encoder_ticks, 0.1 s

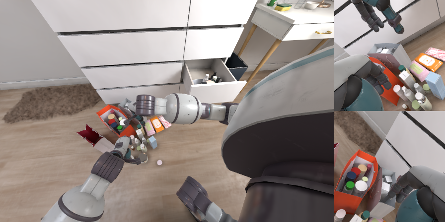R joints 51 42 -27 129 11 -88 57, 649 -234 434, 0 0 -100, 97 -26 0, 92, tips 21 2 153, 30 114 154, 6 114 154. L joints 78 34 -74 122 15 -69 44, 570 -65 360, 1 1 -100, -80 61 0, 75, tips 22 -10 153, 30 -106 155, 6 -106 154. Torso joints 112. Camera 284 -57 1024, 36 -45 -82, -78 -62 0
2630,2523,1739,3521,2168,1042,2692,92,21,2,153,30,114,154,6,114,154,2930,2432,1201,3438,2216,1260,2554,75,22,-10,153,30,-106,155,6,-106,154,112

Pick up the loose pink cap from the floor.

2677,2444,1678,3487,2102,997,2705,92,22,2,153,30,114,154,6,114,154,2896,2421,1166,3416,2171,1308,2546,75,22,-11,153,30,-107,155,7,-106,154,111
